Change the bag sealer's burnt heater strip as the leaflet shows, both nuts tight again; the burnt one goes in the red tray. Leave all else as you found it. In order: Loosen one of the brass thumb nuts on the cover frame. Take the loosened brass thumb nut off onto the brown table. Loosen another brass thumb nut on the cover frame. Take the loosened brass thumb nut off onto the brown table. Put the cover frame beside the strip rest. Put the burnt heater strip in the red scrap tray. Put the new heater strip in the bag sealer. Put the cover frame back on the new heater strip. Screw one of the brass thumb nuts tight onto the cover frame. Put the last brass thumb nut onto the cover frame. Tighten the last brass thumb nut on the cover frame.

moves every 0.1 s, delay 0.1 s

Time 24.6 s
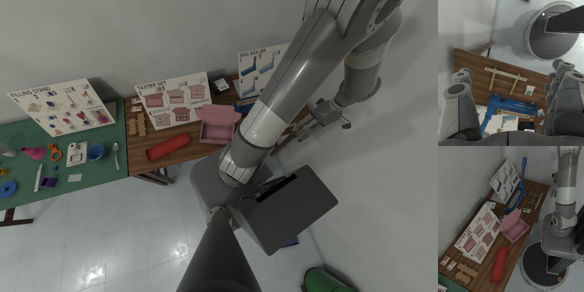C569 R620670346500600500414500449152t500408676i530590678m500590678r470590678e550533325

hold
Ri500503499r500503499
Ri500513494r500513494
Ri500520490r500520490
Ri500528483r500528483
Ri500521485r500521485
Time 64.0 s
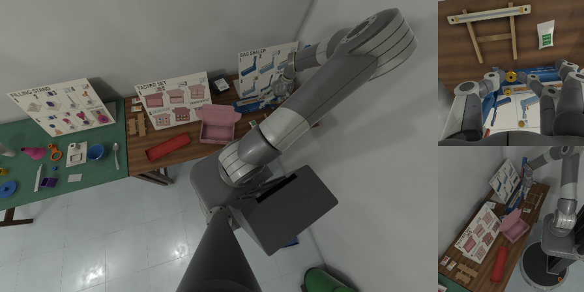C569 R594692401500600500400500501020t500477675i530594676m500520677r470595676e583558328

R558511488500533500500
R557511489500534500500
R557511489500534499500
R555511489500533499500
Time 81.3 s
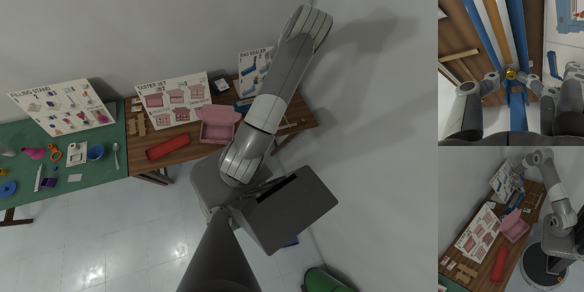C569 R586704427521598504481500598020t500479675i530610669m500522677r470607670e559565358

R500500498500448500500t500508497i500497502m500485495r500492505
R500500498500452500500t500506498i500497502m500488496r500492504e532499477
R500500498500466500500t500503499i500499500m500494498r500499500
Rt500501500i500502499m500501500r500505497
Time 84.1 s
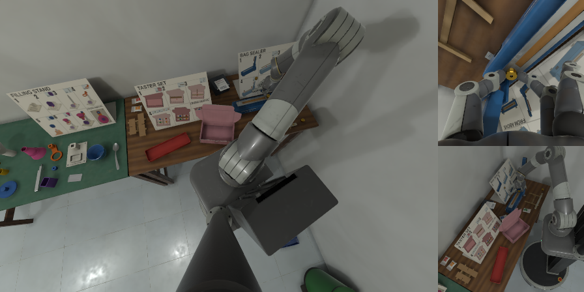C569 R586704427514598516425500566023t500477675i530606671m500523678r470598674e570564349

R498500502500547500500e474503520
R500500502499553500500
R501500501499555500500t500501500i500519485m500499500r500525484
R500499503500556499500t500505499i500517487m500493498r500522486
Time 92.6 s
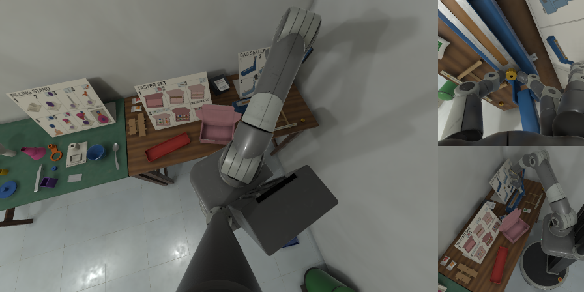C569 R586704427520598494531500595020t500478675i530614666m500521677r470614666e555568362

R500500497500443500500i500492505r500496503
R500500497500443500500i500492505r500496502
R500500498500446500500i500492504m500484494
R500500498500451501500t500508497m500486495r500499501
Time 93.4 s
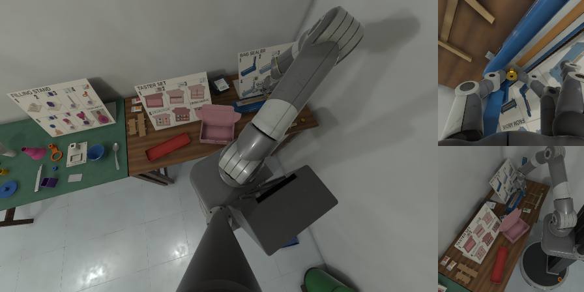C569 R586704427513598516422500563022t500478675i530604672m500523677r470608670e568563350

R498500502500546500500
R500500502500552500500i500501500
R500500502500556500500t500498501i500520486r500516487
R500499502499557499500t500502500i500518488m500495499r500514489e481514520
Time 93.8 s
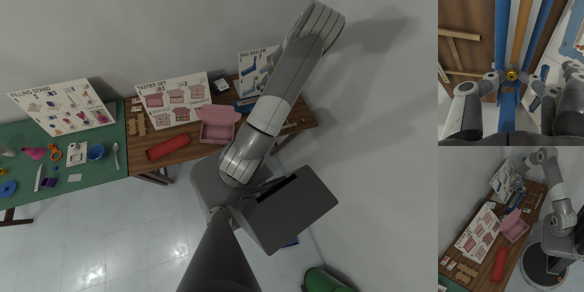C569 R586704427520598504485499599025t500476675i530607670m500525678r470609669e557565359

R500499502499547499500t500507498i500506495m500488496r500506495
R500500501500524500500t500511496i500495504m500483494r500494505
R500500499500497500500i500492506m500485495
R500500498500468500500t500510497i500492506r500492506
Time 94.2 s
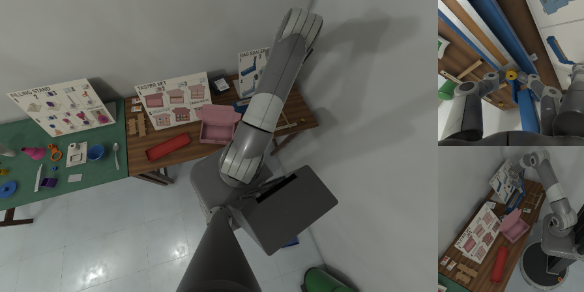C569 R586704427519598492539500592021t500477675i530617663m500522677r470619662e554569363

R499500498500449500500i500492505m500485495r500494505
R500499497500443500500i500492505r500495503
R500500497500444500500i500492505r500496503e527491478
R500500498500448500500i500492505
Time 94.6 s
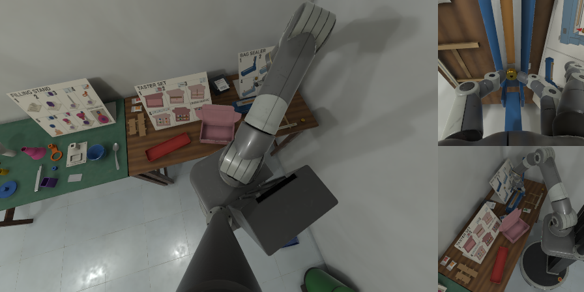C569 R586704427520598507464500593020t500479675i530607670m500522677r470608670e562564355

R500500498500454501500i500493504
R500500499500471501500
R499500499
Ri500498501
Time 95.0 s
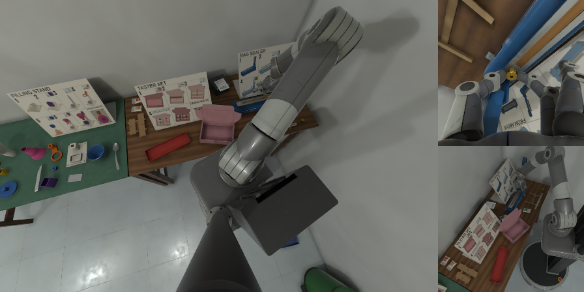C569 R586704427513598516420500560020t500478675i530600675m500522677r470607671e570564349

hold
R500500500500500500500
hold
hold
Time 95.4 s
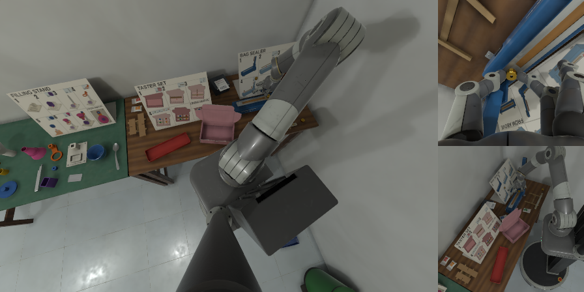C569 R586704427512598517419500559020t500478675i530598675m500521677r470607671e571564349

hold
R499500499t500508497i500499500m500487496
R498500499500504500500t500504499m500494498
R498500500500521500500t500499500i500501500m500501500
R498500501500539500500t500498500i500501500m500502500
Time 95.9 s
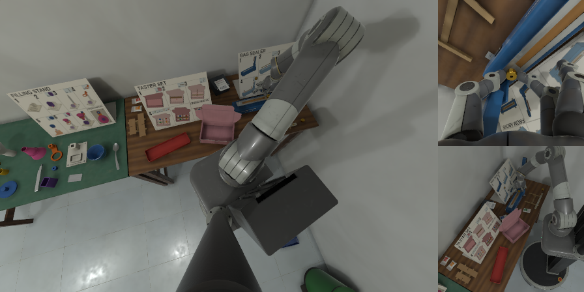C569 R586704427514598515428500570022t500478675i530598675m500523677r470607671e567563351

R498500501500549500500t500498500
R500500502500553500500i500512493m500501501r500507495
R501500502500554500500t500504499i500524484m500494499r500516487e479511520
R500500502500554499500t500509497i500515490m500487496r500511491
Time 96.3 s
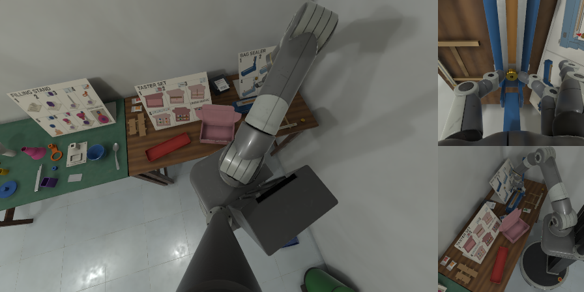C569 R586704427520598500501499600024t500476675i530610669m500524678r470613667e556566360

R500500502499538499500t500511496i500501499m500483494r500503498
Rr500497502
R500499499500485500500t500510497i500492505r500496503
R499499498500460500500i500492505r500495503
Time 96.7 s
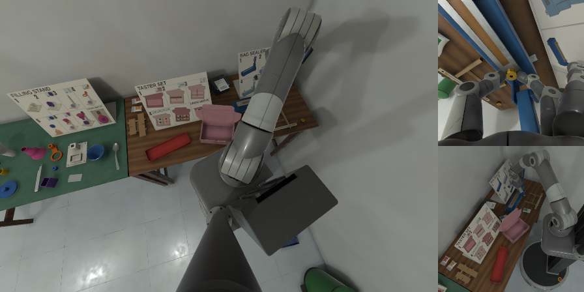C569 R586705427520598495524500597020t500478675i530611668m500521677r470613667e554568362

R499499498500447500500i500492505r500494504e519487481
R500499498500445500500i500492505
R500499498500448501500i500493504r500494503
R500500498500450501500
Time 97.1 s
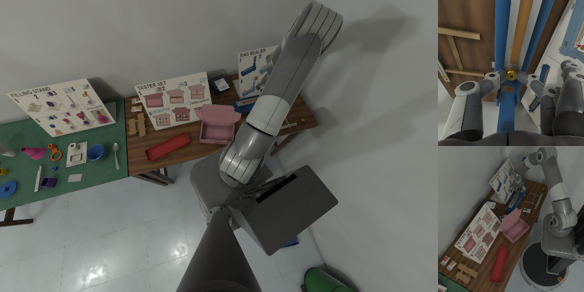C569 R586704427518598511445501584020t500478675i530601674m500522677r470606671e563563354

R500500498501462500500t500505498i500499500m500492497r500499500
R499499498501482500500t500501500i500503498m500499500r500504498
R498500499500505501500t500499500m500501500
R498500500500529501500t500498500m500502500
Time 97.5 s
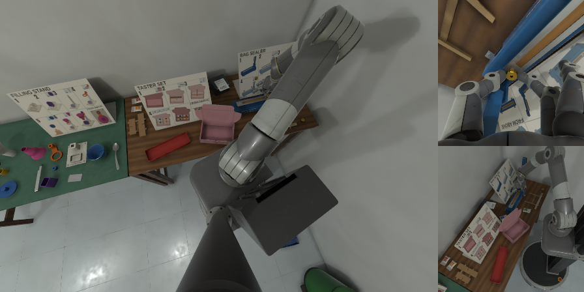C569 R586704427513598517421500561022t500478675i530601674m500523677r470606671e569563349

R498500501500544500500e474501519
R499500502499552500500
R500500502499555500500t500499501i500523484m500497501r500517487
R500500502500555499500t500502499i500521485m500496499r500516488
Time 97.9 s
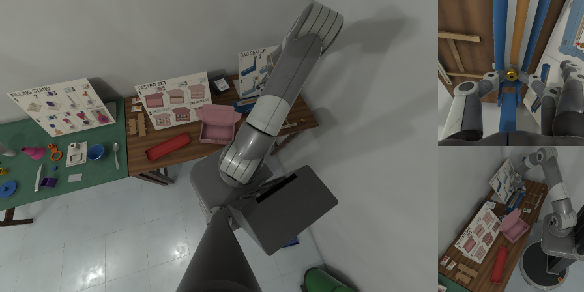C569 R586704427520598503488500599025t500476675i530608670m500524678r470611668e558565358

R500499502500549499500t500507498i500510493m500490497r500507495
R500499501500528500500t500511496i500495504m500484494r500497502
R501500500500503500500i500492506r500492507
R500499498500474500500t500510497i500492506m500485495r500492506
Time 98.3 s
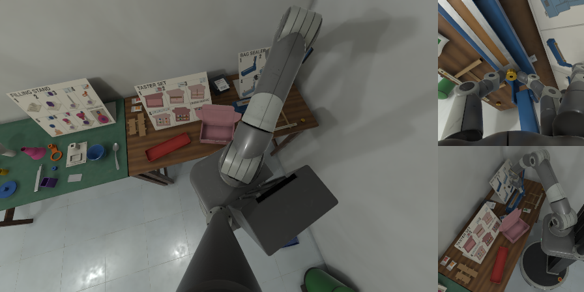C569 R586704427519598494532500595020t500478675i530615665m500521677r470616664e553568363

R500499497500453500500i500492505r500492506e516487485
R500499497500446500500t500510497i500492505r500492505
R500500498500446500500i500492505m500484494r500494504
R500500498500448500500i500492505r500496503
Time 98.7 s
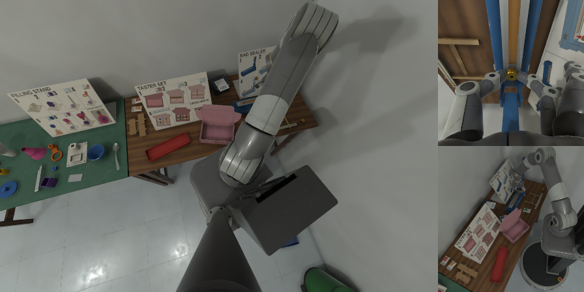C569 R586705427519598509457500590020t500479675i530606671m500522677r470607671e561564355

R500499498500452500500t500507498i500493504m500487496r500496502e533500476
R500499499500469500500t500503499i500500499m500495498r500499501
Rt500500499i500505497m500501500r500502499
R498500500500515501500t500498500m500502500
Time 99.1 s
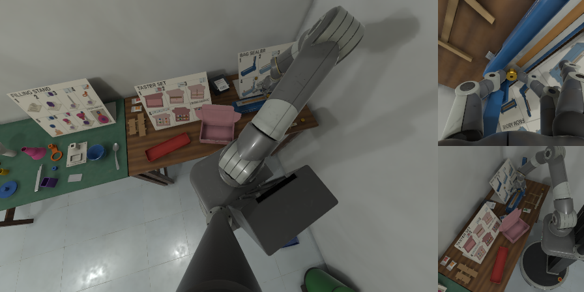C569 R586704427513598516420501560022t500478675i530603672m500523678r470606671e570564349

R498500501500537501500t500498500m500502500r500501499
R499500502500548500500r500502498
R500500503500552499500r500504497
R500500502500554499500i500518486m500498500r500520485
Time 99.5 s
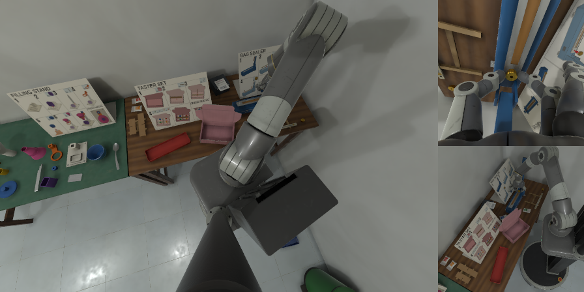C569 R586704427520598505475500597025t500476675i530606671m500525678r470604673e559564357

R500499502500555500500t500505499i500514490m500491498r500518486
R500499502500542500500t500509497i500504498m500485495r500510493e490512513
R500500500499518500500t500511496i500492506m500484494r500498502
R500500499500491500500t500511497i500492506m500484495r500494504
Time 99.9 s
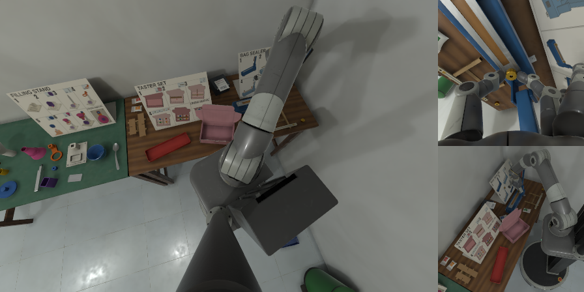C569 R586704427519598493534500594020t500478675i530616665m500521677r470617663e554569363

R499500498500464499500i500492505m500485495r500493505
R500499497500449499500t500510497i500492505r500495503
R500500497500445500500i500492505
R500500498500447501500t500508497i500492505m500485495r500502499e529493478
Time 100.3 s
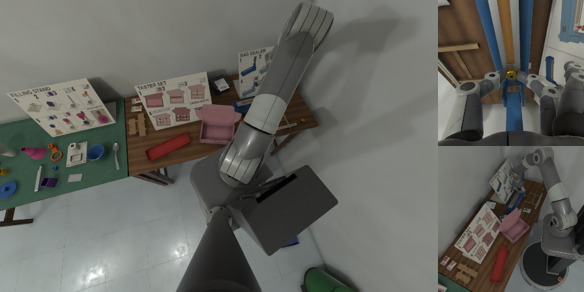C569 R586704427520598507467500594020t500479675i530605671m500522677r470604673e559564357

R500500498500450501500i500494503m500486495
R500500498500458500500t500507498m500487496
R499500499500477500500i500497501
R499500499i500496502m500488496r500501499
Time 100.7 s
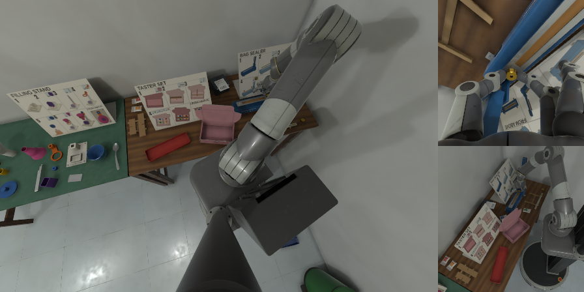C569 R586704427513598517419500559020t500478675i530599674m500521677r470607671e569563349

Ri500496502m500489496
Rt500506498m500490497
Rt500504499i500499500m500494498
Rt500501500i500501499m500498500r500503498
R499500499500507500500t500499500i500502499m500501500r500503498
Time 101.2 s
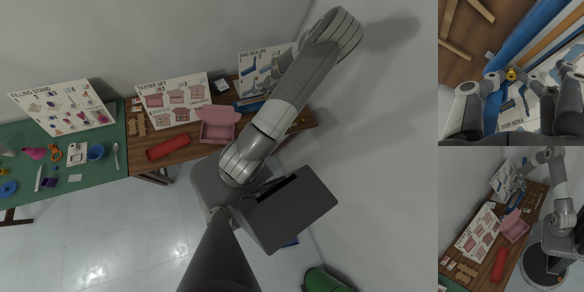C569 R586704427512598517419500559021t500477676i530595676m500522678r470603673e570563349

R499500500500526500500t500498500m500502500
R498501501500542500500t500497500m500502500e475501518
R499500502500550500500
R500500502500555500500t500501500i500521487m500498500r500514491
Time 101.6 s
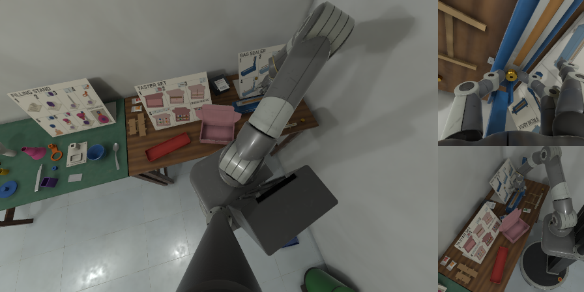C569 R586704427518598510454499589026t500475676i530597675m500524678r470603674e561564355

R500499503499556500500t500504499i500526483m500495499r500522484
R500499502499555500500t500509497i500516489m500488496r500516488
R500500501500537499500t500512496i500497502m500483494r500504497
R500500500500512499500r500496503
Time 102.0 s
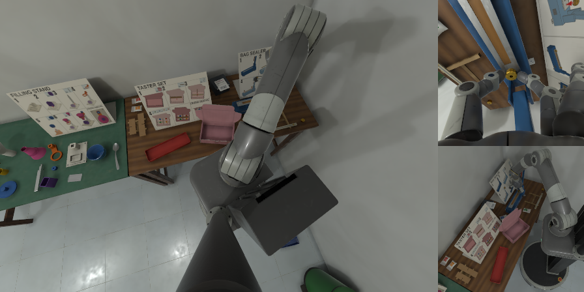C569 R586704427519598493535500594021t500477675i530618662m500522677r470618663e552569363

R500499499500482500500i500492505m500484494r500494505
R500500498500456500500i500492505r500494504e515488486
R500499497500444500500i500492505m500485495r500495504
R500499497500443500500t500509497i500492505r500497502
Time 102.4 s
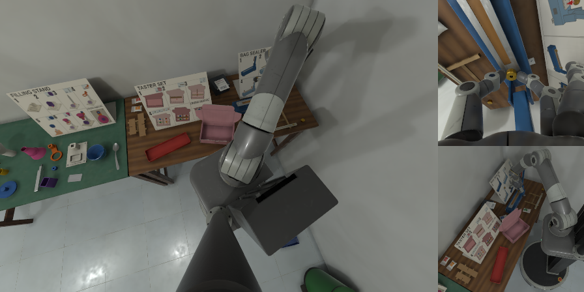C569 R586704427521598501496500600020t500478675i530608669m500521677r470609669e557565358

R500500498500446500500i500492505m500485495
R500500498500450501500t500508497i500492504m500486495
R500500498500461501500t500504499i500498501m500492498
R500500499500482500500t500501500i500504498m500499500
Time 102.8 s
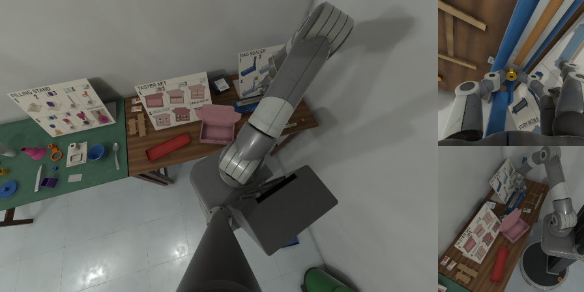C569 R586704427514598516426500567020t500478675i530598675m500522678r470608670e569563350

R499500500500506500500t500499500i500506497m500501500
R498500500500529500500t500497500m500502500e483499512
R498500501500543500500m500502500
R499500502500551500500
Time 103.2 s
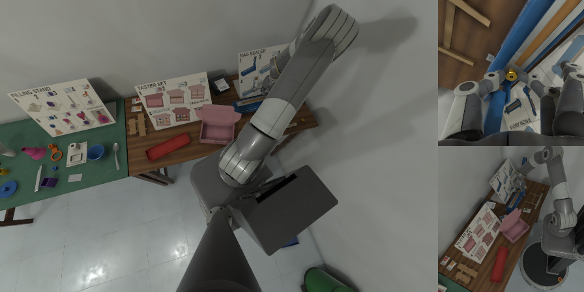C569 R585704427516598513440500580025t500476676i530603672m500524678r470608670e563563354

R500500502500556500500i500521485m500499500r500516487
R500499502500557500500t500503499i500519486m500494498r500514489
R501499502499552500500t500508498i500509494m500488496r500506495
R500500501499532500500t500511497i500493505m500483494r500494505
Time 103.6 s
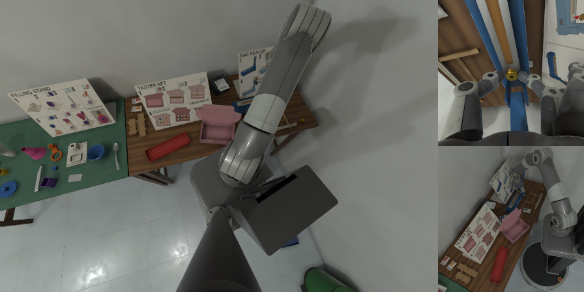C569 R586704427520598496522499598023t500476675i530620661m500523678r470620661e553568363

R500500500500506499500t500510497i500492506m500483494
R500500498500476499500i500492506r500492506e507493492
R500500498500453500500i500492505r500494504
R500500497500444500500t500508497i500492505m500486495r500496503
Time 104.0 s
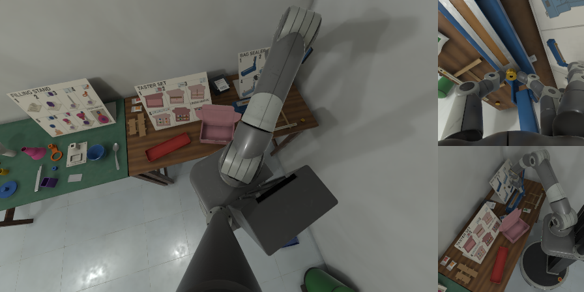C569 R586704427521598497514500599020t500478675i530611667m500521677r470612668e556566360

R500500497500442500500t500509497i500492505m500484495r500494503
R500500498500446500500i500492505r500495503
R500500498500450501500i500493504m500485495r500497502
R500500498500464501500t500504499i500499500m500493498r500502499
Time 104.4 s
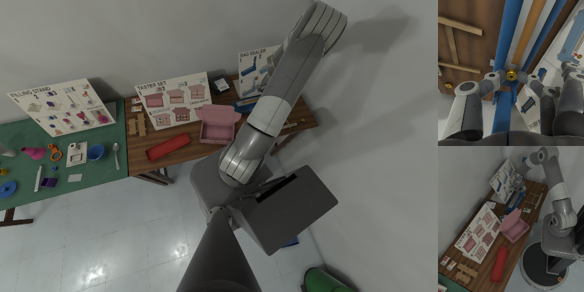C569 R586704427516598513435500576020t500478675i530601674m500521677r470605671e567563351

Rt500500499i500505497m500501500r500503498
R499500500500511500500t500498500m500502500
R498500501500532500500t500498500m500502500e480499514
R498500502500545500500
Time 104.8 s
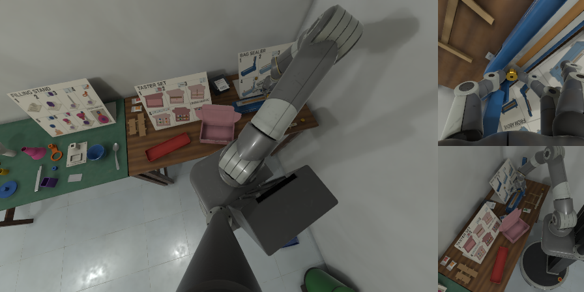C569 R586704427515598515430500572024t500476675i530604672m500524678r470608670e565563352

R500500502500552500500t500499500
R500500502500556500500t500498501i500520485r500516487
R500499502499557499500t500503499i500518487m500493498r500514489e480514520
R500499502499550499500t500508498i500507495m500486496r500504497
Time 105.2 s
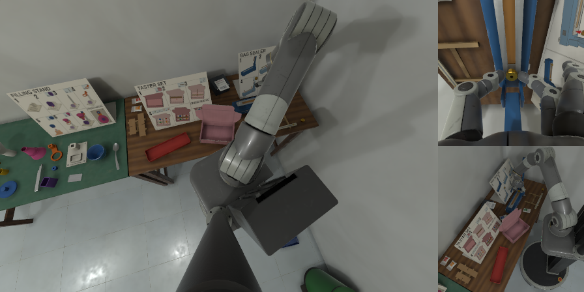C569 R586704427520598500505499600026t500475675i530615665m500524678r470616664e555567361

R500500501500527500500t500511496i500492506m500483494r500492506
R500500499500500500500t500509497i500492506r500492506
R500500498500471500500t500510497i500492506m500484495r500492506
R500500497500450500500i500492505r500492505
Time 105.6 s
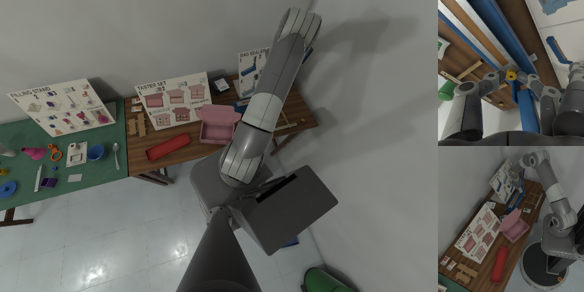C569 R586704427520598494530500596020t500477675i530613666m500521677r470613666e554568362

R500499497500442500500i500492505r500492505
R500500497500443500500i500492505m500484494r500492505
R500500498500448500500i500492505r500492505e531495477
R500500498500452500500r500492504
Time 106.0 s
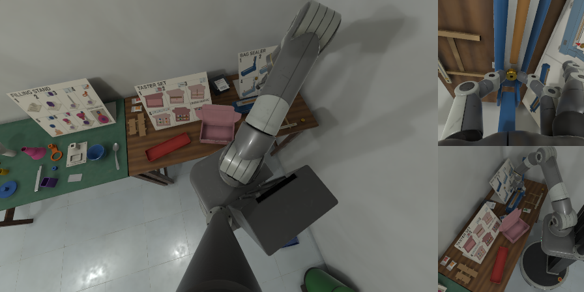C569 R586704427518598511447500585020t500478675i530604672m500521677r470604672e564563353

R500500498500468501500
hold
R499500500500498500500r500497501
hold
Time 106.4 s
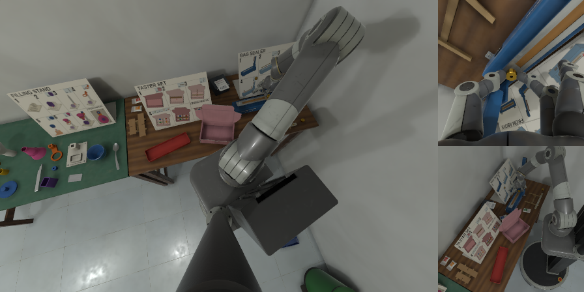C569 R586704427512598517420500559020t500478675i530599675m500521677r470597675e570564349

R499500499t500508497m500487495
Rt500503499m500494498r500501500
R499500499500502500500t500499500m500501500
R499500500500517500500t500498500m500502500
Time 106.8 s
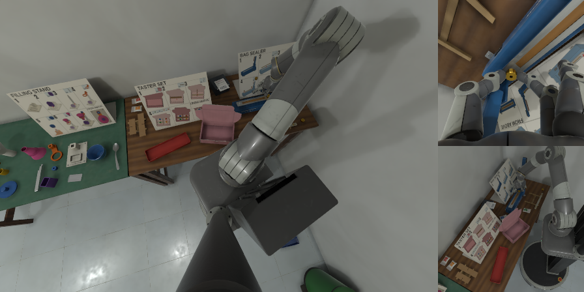C569 R586704427513598517420500560022t500477675i530599675m500522677r470596676e570563349

R499500501500536500500t500498500m500502500
R499500502500546500500
R499500502500551500500
R500500502500553500500i500526482m500499500r500528481e477510520
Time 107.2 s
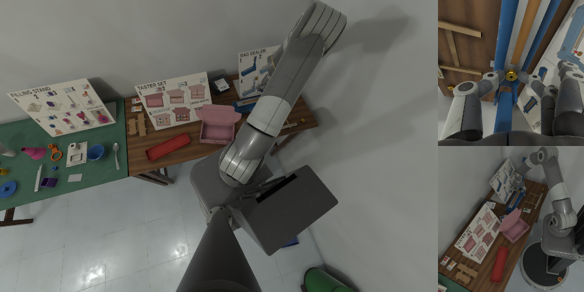C569 R586704427519598506474499597026t500475675i530599675m500524678r470596676e558564357

R500499502499553499500t500504499i500523484m500494498r500526483
R500499502499541499500t500508498i500510492m500487496r500513492
R500500501500519500500t500510497m500483494r500492505
R500500499500491500500i500495503m500485495r500492506
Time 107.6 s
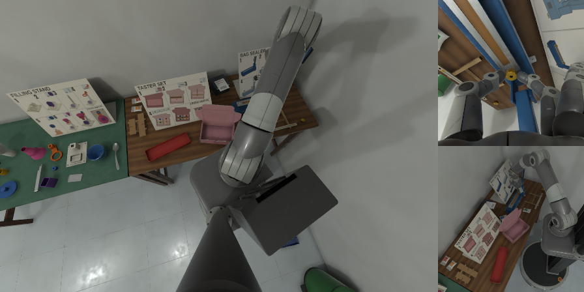C569 R586704427519598493533500595021t500477675i530612667m500521677r470615664e553568363

R500500497500464500500t500510497i500498501m500485495r500492505
R500499497500450500500i500499500r500492505e519487482
R500499497500446500500r500492505
R500500498500447500500i500503498r500492505
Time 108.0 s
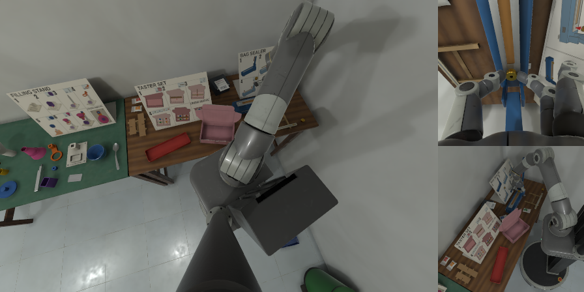C569 R586704427520598507467500594020t500478675i530604673m500522677r470605671e559564357

R500500498500450500500r500491504
R500500498500458501500t500506498i500503498m500490497r500496502
R500500499501477501500t500502499i500501500m500498499r500503498
R499500500501500500500t500499500m500501500r500506497
